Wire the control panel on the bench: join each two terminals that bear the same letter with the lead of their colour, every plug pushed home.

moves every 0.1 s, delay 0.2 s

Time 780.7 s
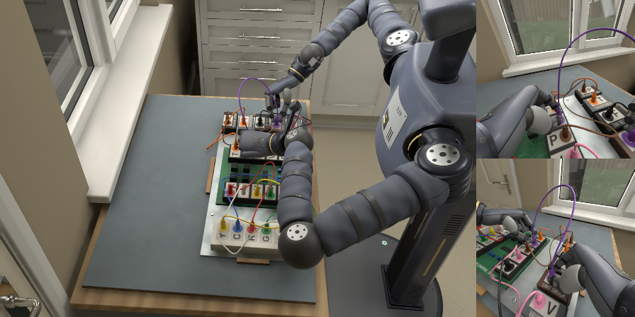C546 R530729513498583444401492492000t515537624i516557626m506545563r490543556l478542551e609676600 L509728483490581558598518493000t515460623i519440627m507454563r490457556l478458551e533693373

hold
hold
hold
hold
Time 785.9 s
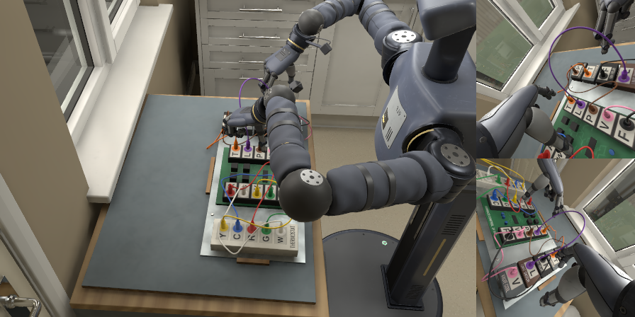C546 R531711524500600500414500449085t515493624i522601626m504585625r490540566l478539559e601674599 L506712471500600500578500437096t515512623i523394624m506393625r490460566l479460559e531656375

hold
Rm500502500
hold
hold
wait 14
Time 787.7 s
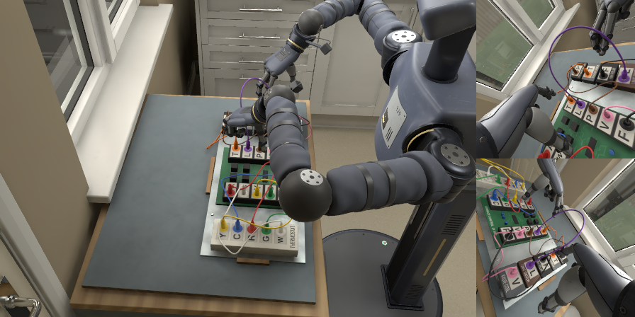C546 R531711524500600500414500449096t515488623i524604625m506606625r490540566l478539559e601674599 L506712471500600500578500437096t515512623i523394624m506393625r490460566l479460559e531656375

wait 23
Rt500502501i500499500m500499500 Lt500497501i500502501m500501500
Rt500515502i500491501m500491500 Lt500486501i500514501m500510500
Rt500517501i500489500m500488500 Lt500484501i500516501m500512500
Rm500488500 Lt500488500i500512500m500512500
Rt500509499i500492499m500488500 Lt500489500i500511500m500512500
Rt500514500i500488500m500488500 Lt500486500i500512500m500512500
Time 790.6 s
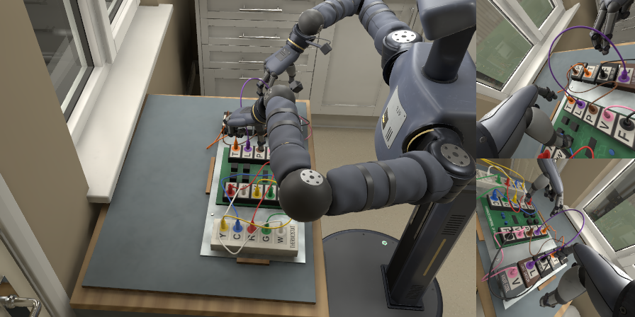C546 R531711524500600500414500449081t515501625i524595626m506598625r490540566l478539559e601674599 L506712471500600500578500437080t515500625i523407626m506402625r490460566l479460559e531656375

Rt500516500i500488500m500488500 Lt500486500i500512500m500512500
Rt500513500i500488500m500488500 Lt500489500i500512500m500512500
Rt500509500i500488500m500488500 Lt500491500i500512500m500512500
Rt500508500i500488500m500488500 Lt500491500i500507500m500512500
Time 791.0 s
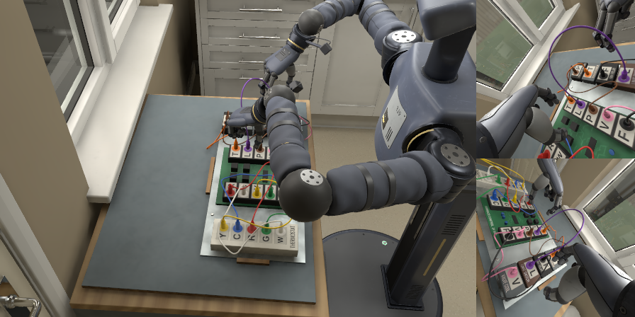C546 R531711524500600500414500449051t515516624i524582625m506583625r490540566l478539559e601674599 L506712471500600500578500437050t515484625i523421625m506417625r490460566l479460559e531656375

Rt500499500i500499500m500499500 Lt500497500i500505500m500505500
Rt501505499i500497499m500497499r500500498l501500499 Lt500497500i500503500m500505500
Rt500499500i500499500r500499500l501500500 Li500502500m500501500
Rt500504499i500496499m500495499r500500499 Lt501493498i500503499m500504499r500500498l500500499
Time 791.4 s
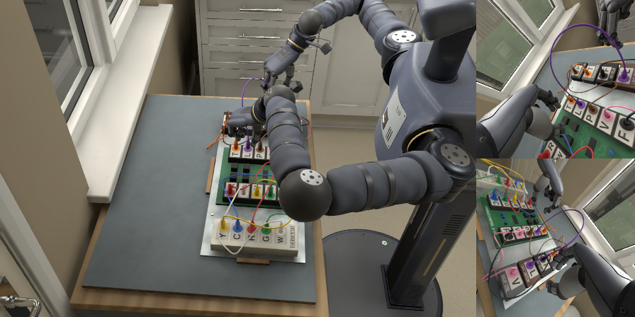C546 R531711524499600500414500449029t515526624i524569625m506570626r490540566l478539559e601674599 L506712471500600500578500437028t515474625i523432626m506431625r490460566l479460559e531656375

Rt501507498i499495499m500495499r500500497l500500498 Lt500498500i500502500m500501500r500501500l500501500
Rt500499500i500501500m500501500r500500501l500500501 Lt501495499i500503499m500503499r500500499l500500499
Rt500501500i500500501m500501500r500500501l500500501 Lt500501500i501500500m500501500r500500501l500500501
Rt499498502i500500501m500499501r500500502 Lt500502500i500499500
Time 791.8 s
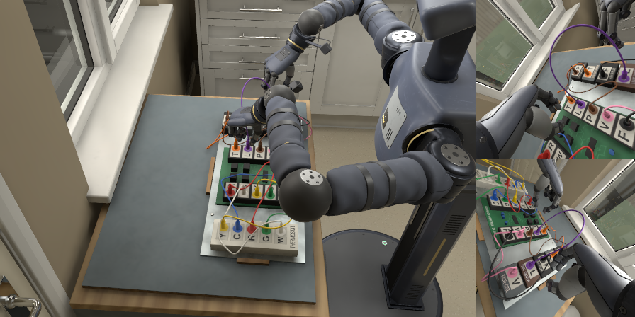C546 R531711524500600500414500449022t515529623i524566624m506566624r490540565l479539559e601674599 L506712471500600500578500437020t515470624i523436625m506434625r490460565l479461559e531656375

Rt500500501i500499500m500499500 Li500498501
Rt501506499i500497499m500496499r500500498l500500498
Rt500499500i500499500m500499500r500501500l501500500
R500501499t500498501r500500501l500500501 L500501501
R499504497t500497501m500501501r500500501l500500501 L500503503
R498508495t500499500 L499507506
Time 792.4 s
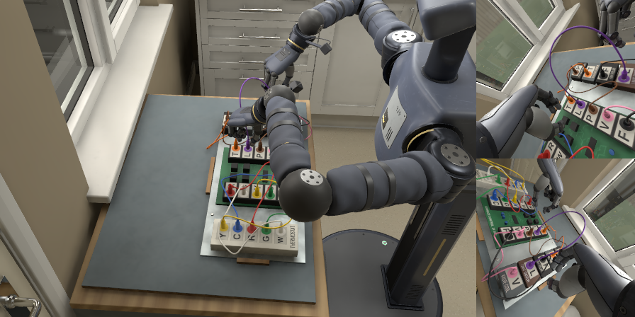C546 R531711524499600500414500449020t515530624i524565625m506565625r490540565l479539559e601674599 L506712471500600500578500437022t515472624i524435626m506435625r490460566l478461560e531656375

R497511494 L497510508
R497512494500499500500 L497511509
R497512493500499500500 L498511510
R497513493 L498511510
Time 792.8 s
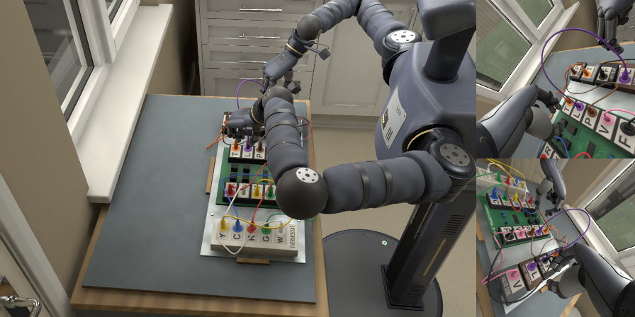C546 R530715522500600500414500449022t515528624i524565625m506566625r490540566l479539560e599675599 L505715474500600500578500437022t515472624i524435626m506435625r490460566l478461560e530658377

R497513492 L498511509
R499510491 L500509510
R501508490 L502507511
R503505488 L504505512
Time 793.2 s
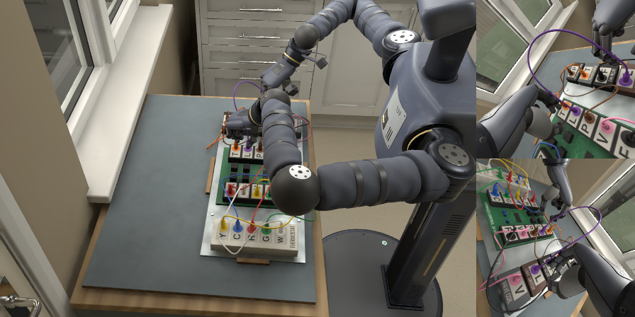C546 R528720519500600500414500449022t515528624i523565625m506566625r490540566l479539560e595677598 L505720479500600500578500437022t515472624i524435626m506435625r490460566l478461560e528661382

R504503487 L506503512
R504504489 L506504510e498497510
R503506492 L504506507e498500508
R502507495 L502506504
